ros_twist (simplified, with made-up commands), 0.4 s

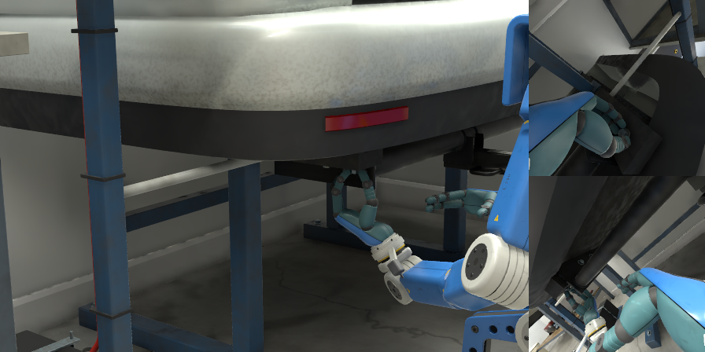R 346 46 98, 12 99 0, 99 -12 0, 96, tips 15 -12 123, 21 106 124, 4 106 125. L 451 246 188, -1 1 100, -98 -22 -1, 14, tips 16 -31 124, 24 -60 125, 6 -60 125. Base. Camera -427 1580 547, 62 -75 -22, -78 -63 -2

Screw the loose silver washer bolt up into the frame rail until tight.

right_twist: {linear: {x: 0.000, y: 0.001, z: 0.000}, angular: {x: 0.00, y: 0.00, z: 0.00}}
right_gripper: {position: 0.096}
right_thumb: {thumb_x: 0.000, thumb_y: 0.000, thumb_z: 0.000}
right_index: {index_x: 0.000, index_y: 0.000, index_z: 0.000}
right_middle: {middle_x: 0.000, middle_y: 0.000, middle_z: 0.000}
left_twist: {linear: {x: -0.001, y: 0.001, z: 0.001}, angular: {x: 0.01, y: 0.02, z: -1.01}}
left_gripper: {position: 0.000}
left_thumb: {thumb_x: 0.008, thumb_y: -0.059, thumb_z: -0.024}
left_index: {index_x: -0.006, index_y: 0.024, index_z: -0.011}
left_middle: {middle_x: -0.004, middle_y: 0.029, middle_z: -0.014}
cmd_vel: {linear: {x: 0.000, y: 0.000}, angular: {z: 0.000}}
